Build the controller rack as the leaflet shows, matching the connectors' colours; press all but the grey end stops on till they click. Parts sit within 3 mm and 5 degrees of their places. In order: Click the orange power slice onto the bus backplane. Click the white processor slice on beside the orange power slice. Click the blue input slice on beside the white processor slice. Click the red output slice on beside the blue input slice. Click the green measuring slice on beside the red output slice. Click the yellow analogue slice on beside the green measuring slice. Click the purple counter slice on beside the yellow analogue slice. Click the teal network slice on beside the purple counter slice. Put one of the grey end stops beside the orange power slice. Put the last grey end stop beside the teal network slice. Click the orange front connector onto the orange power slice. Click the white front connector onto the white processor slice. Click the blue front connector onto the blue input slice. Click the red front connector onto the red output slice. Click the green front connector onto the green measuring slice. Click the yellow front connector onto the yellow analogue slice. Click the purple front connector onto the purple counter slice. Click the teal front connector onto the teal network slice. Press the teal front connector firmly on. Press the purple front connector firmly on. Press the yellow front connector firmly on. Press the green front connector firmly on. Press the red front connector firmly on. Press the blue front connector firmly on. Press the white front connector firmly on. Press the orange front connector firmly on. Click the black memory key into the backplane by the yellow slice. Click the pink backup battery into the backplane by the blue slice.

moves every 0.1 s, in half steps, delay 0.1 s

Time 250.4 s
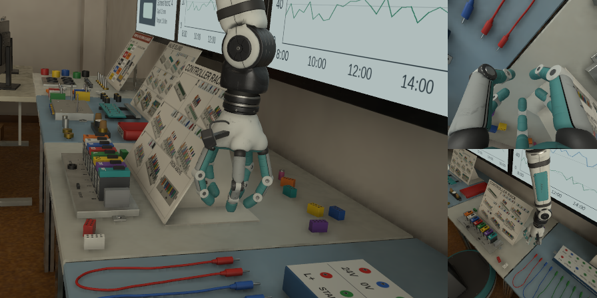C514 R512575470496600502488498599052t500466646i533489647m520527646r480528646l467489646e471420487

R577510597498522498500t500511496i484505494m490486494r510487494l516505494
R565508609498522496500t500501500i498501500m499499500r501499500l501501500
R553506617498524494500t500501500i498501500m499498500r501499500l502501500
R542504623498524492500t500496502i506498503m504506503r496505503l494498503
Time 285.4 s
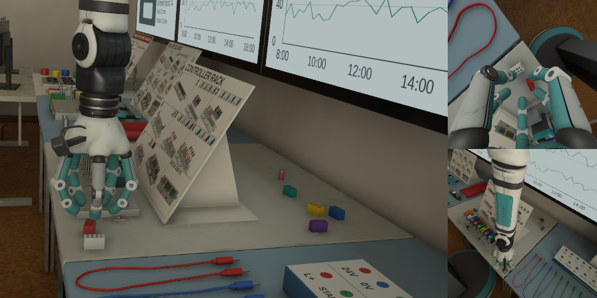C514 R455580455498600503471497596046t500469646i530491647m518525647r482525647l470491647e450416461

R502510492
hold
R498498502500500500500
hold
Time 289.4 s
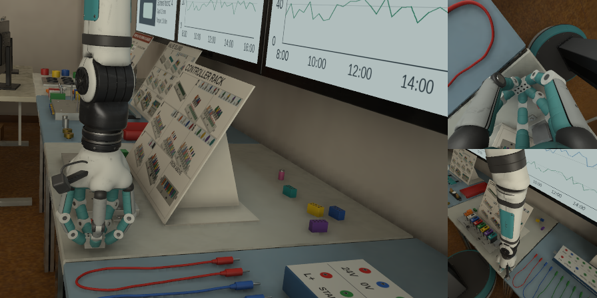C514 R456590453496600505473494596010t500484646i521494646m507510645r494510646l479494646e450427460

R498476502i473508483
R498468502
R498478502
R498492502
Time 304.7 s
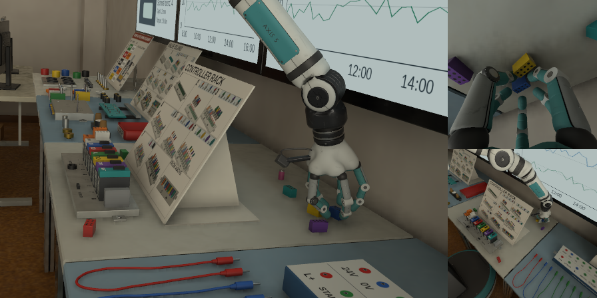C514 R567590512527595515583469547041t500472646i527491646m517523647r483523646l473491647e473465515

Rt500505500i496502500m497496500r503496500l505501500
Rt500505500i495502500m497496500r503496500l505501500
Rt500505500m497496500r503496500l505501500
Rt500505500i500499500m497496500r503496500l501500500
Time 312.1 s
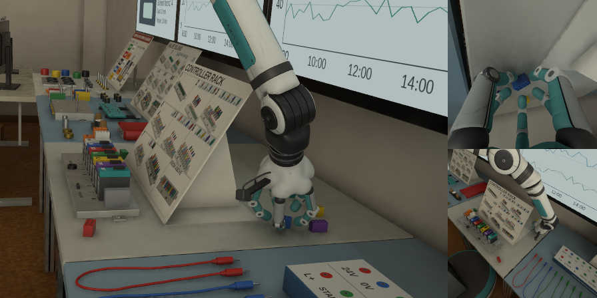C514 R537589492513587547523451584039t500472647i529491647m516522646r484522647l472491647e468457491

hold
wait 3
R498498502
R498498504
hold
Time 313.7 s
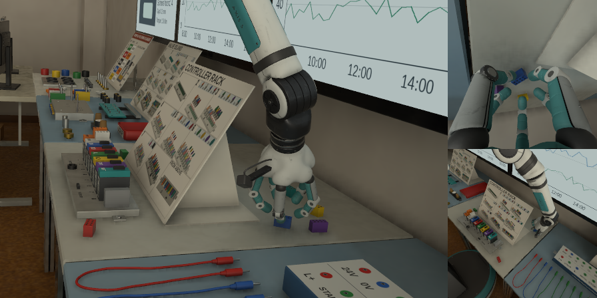C514 R537585493511592539524460588045t500469646i529491647m518525646r482525647l471491647e472447493

R498488508456500513500
R500488506464500510500
R500492504474498506500
R500494504482498504500
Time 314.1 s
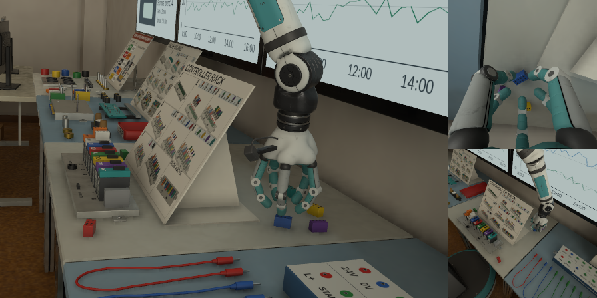C514 R537583493502599510525490596046t500469646i529491647m518525646r482525647l471490647e477438503

R498496502488500504500
R498496502
hold
R498498500
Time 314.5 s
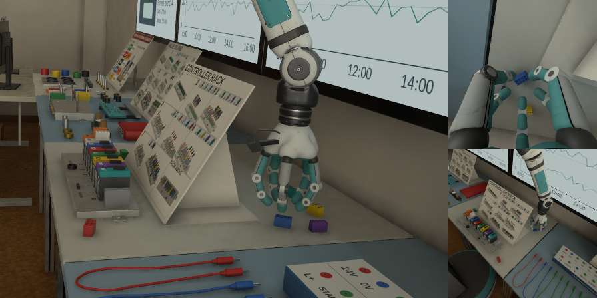C514 R537583493500600500525500597046t500469646i529491647m518525646r482525647l471490647e478437507

hold
hold
hold
R498512500500502500500
R498526500500504500500
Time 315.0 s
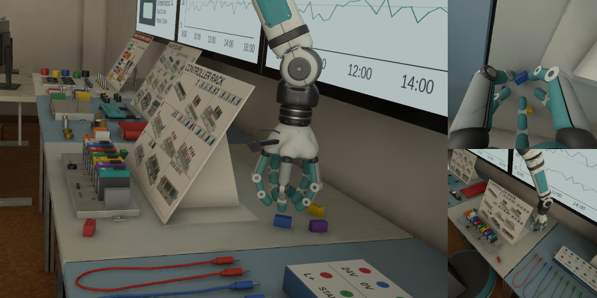C514 R537583493500600500525500597046t500469646i529491647m518525646r482525647l471490647e478437507

R498532500
R500526500
R498518500
R498510500
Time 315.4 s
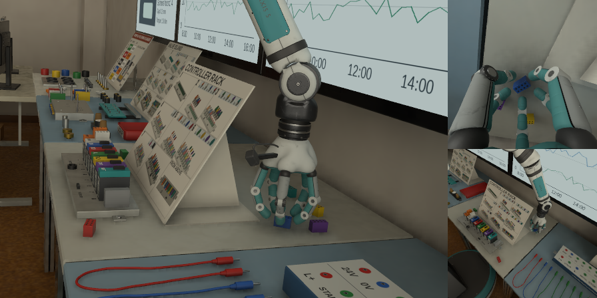C514 R537590493500600500527500596046t500469646i529491647m518525646r482525647l471490647e477445507

hold
hold
Rt500501500i498500500m499499500r501498500l502501500
Rt500504500i495501500m497496500r503496500l505502500
Rr503496500
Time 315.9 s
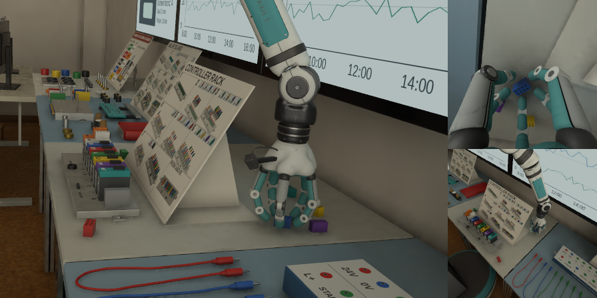C514 R537591493500600500527500596046t500469646i529491647m518525646r482525647l471491647e477446507

Rt500504500i495502500m497496500r503496500l505502500
Rt500504500i495502500m497496500r503496500l506502500
Rt500504500i495502500m497496500r503496500l506501500
Rt500504500i495502500m497496500r503495500l506502500
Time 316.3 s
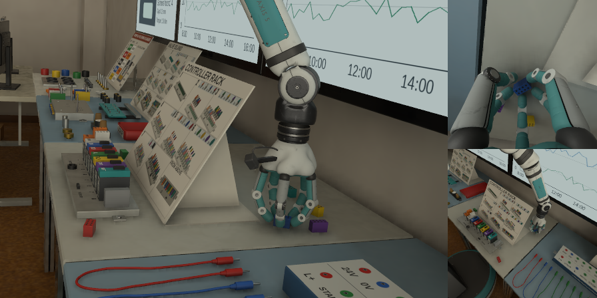C514 R537591493500600500527500596035t500474646i524492647m515521646r485520647l476493647e477446507

Rt500504500i499500499m497496500r503495499l501500499
Rt500504500m497496500r504495500
Rt500504500m497496500r504496500
Rt500504500m497496500r500500499
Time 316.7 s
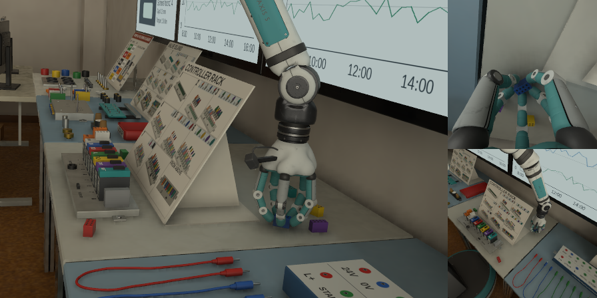C514 R537591493500600500527500596025t500479646i523493647m512516647r488516647l478493647e477446507

Rt500504500r499501499
Rt500504500m500500499
Rt500504500i500501500
Rt500505500
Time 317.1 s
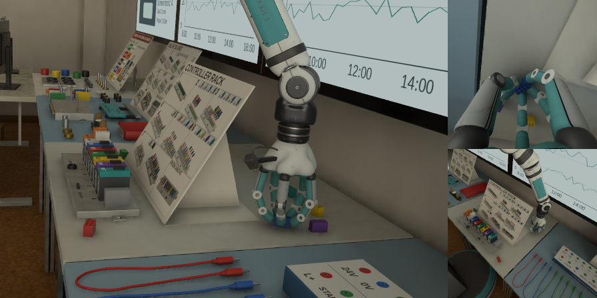C514 R537591493500600500527500596019t500483646i523492647m510514647r489515646l477492647e477446507

Rt500503498i495502498m497495497r503496498l506502497
Rt500509494i483505492m489485491r509487492l517505492
Rt500516489i474508484m484476482r515479484l526508484
Rt500519487i472508482m483476480r516478482l529509481
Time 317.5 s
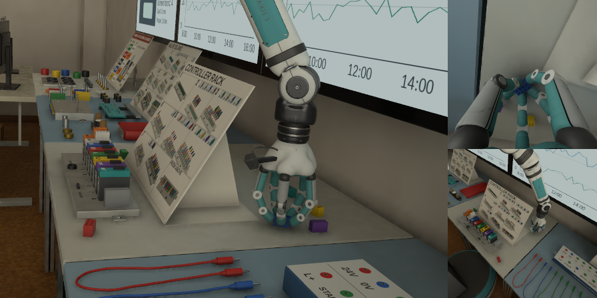C514 R537591493500600500527500596016t500486646i522493646m509514646r490514646l478493646e477446507

R498492500m485477481r514480483
R498484500t500513492i480506488m490483488r509486490l521506488
R498474500i481505489m491484489r508487491l520505489
R498470500
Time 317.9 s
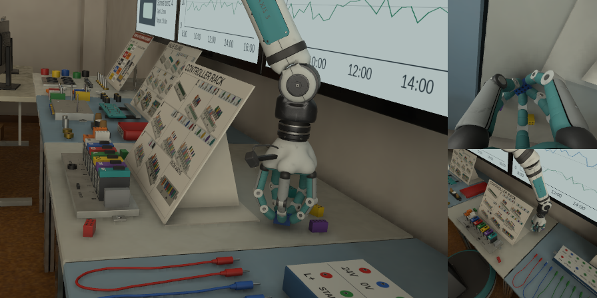C514 R537589493500600500527500596013t500486645i521493646m508512645r492513645l479494646e477445507

R498478500
hold
R498498502
hold
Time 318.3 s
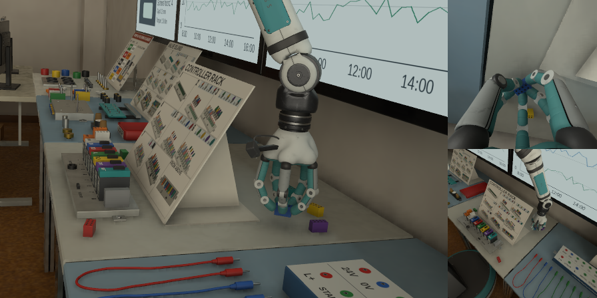C514 R537585493500600500527500596013t500486645i521493646m508512645r492513645l479494646e478440507

R496494498
R488482490m492483489r507487491l521504488
R480468480500498500500
R461456459500494502500
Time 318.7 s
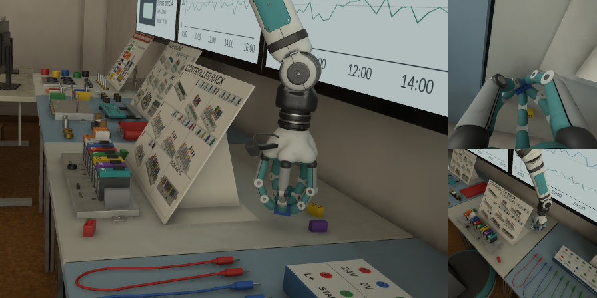C514 R536584492500600500527500596013t500486645i521493646m508512645r492513645l479494646e478438506

R441448441500490504500i480505488
R423446429502488504500
R411450431502486502500t500515490i477505486m491481487r509485489l523505486
R399452447502486502500t500517489i474506484m489479485r510482487l526506484
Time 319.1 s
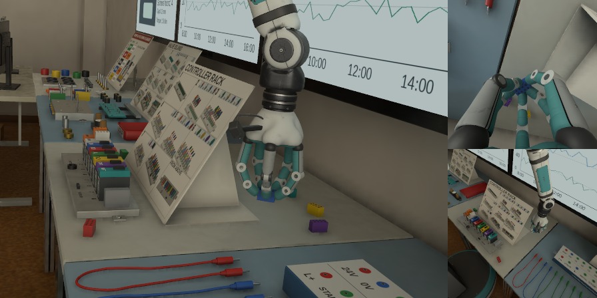C514 R524574480498600501520500598013t500486645i521493646m508512645r491513645l479493646e476423497

R392454467500486500500t500519488i472507482m488477483r511480486l528507482
R388458495498486500500
R390464525498488500500t500517490i475506485m490480486r509484489l525506485
R397474555500490500500t500518488i473507483m489479484r510482487l527506483
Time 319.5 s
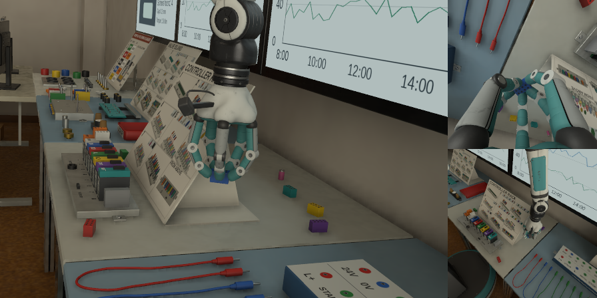C514 R501564473499600501509499600012t500486645i521493646m508512645r492512645l479493646e469406489

R407486577500490500500t500517489i475506484m490480486r509484488l526505484
R415494591500486500500t500514491i479505488m493484490r505488492l521504488
R421498601500482500500
R425500605500480500500
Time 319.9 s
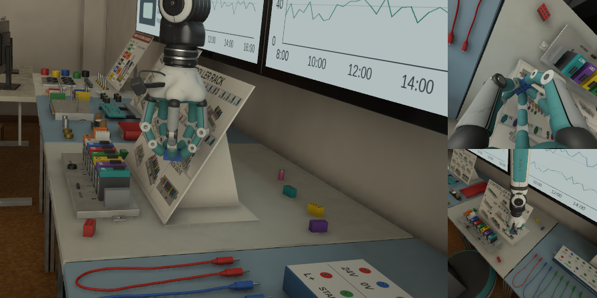C514 R481560488499600500500500600013t500486646i521492646m508512645r492512645l479493646e468397493

R427502605500478500500m494484490
R427502605500480500500
R427504605500482500500
R429504605500484500500
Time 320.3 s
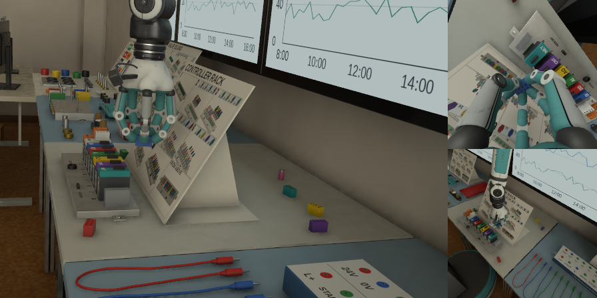C514 R464561511499600500485500599013t500486645i521492646m508512645r491512645l479493646e473397509

R431504605500486500500t500516491i478505487m493483490r506487492l523504487
R435506595500488500500t500518489i475506485m491481487r507485490l525505485
R443508583498490500500t500520487i472507482m490479485r509482488l528506482
R449512573498490500500t500521486i471508481m489478483r510481487l529506481
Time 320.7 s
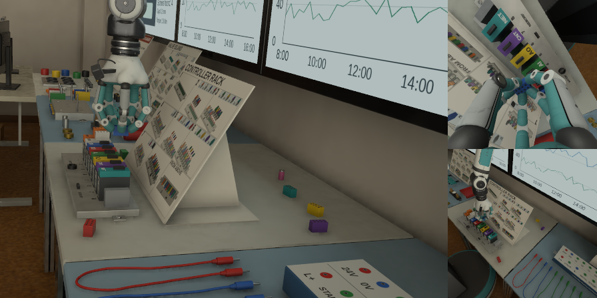C514 R449562533500600498474502596013t500486646i521492646m508512645r491512645l479493646e476401537

R455518565498490500500t500518488i474507484m491480487r508484490l526505484
R465522550498494500500t500516490i477505487m494483490r505487493l523504487
R480522530500496500500t500515491i478505488m495485491r504489494l522503488
R488514514i478505487
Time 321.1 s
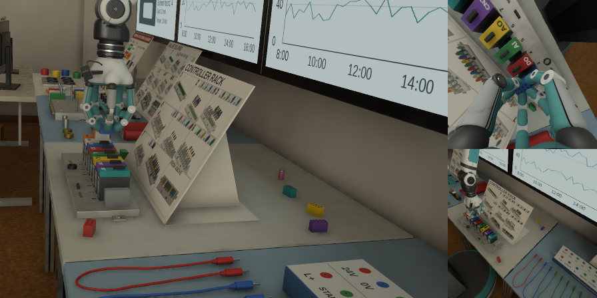C514 R440566548500600495468505594013t500486645i521493646m508512645r491512645l479493646e470408565

R496506504
hold
Rm495484491
hold
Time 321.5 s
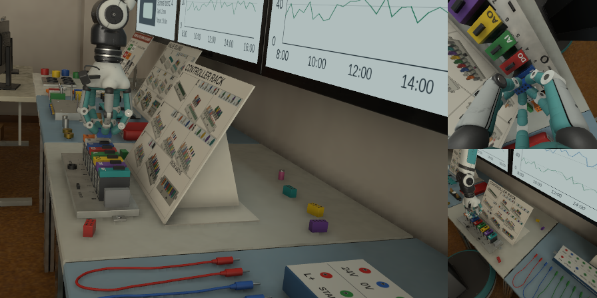C514 R438568550500600496467504594013t500486645i521492646m509512645r491512645l479493646e469410569

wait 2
R500498496
R500498494
R500500494
hold
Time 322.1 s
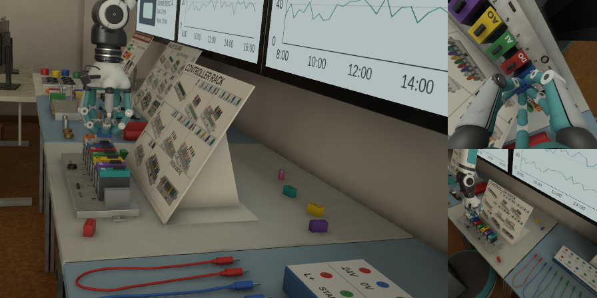C514 R439568550500600496467504594013t500486645i521492646m509512646r491512645l479493646e469410568

Rt501516490r503489494
hold
hold
R498502498502500500500
R498508500504502500500
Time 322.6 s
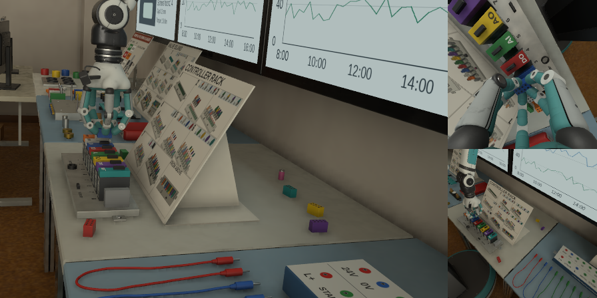C514 R439568550500600496467504594013t500486645i521492646m509512646r491512645l479493646e469410568

R500508500
R500506498502500500500
R498508498
R498510498t501516490i477505486m496484491
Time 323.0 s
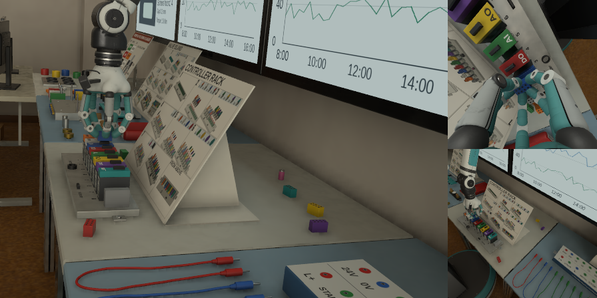C514 R439570550500600498467502594013t500486645i521492646m509512646r491512645l479493646e470412567

R498508498
R498506496t501518488i474505484m494482489r504487492l525503485
R498506496t501520487i472506482m492480487r506484491l527504483
Rt501522485i470507479m491478485r507482489l530505481
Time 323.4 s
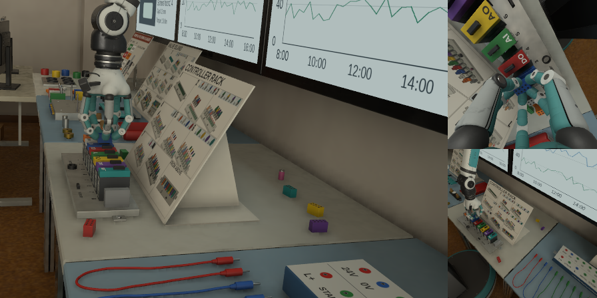C514 R439572550500600498467502594013t500486645i521493646m509512645r491512645l479493646e471414567

Rt501521486r507483489
Rt501520487
Rt501520487i471506481
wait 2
R498506498
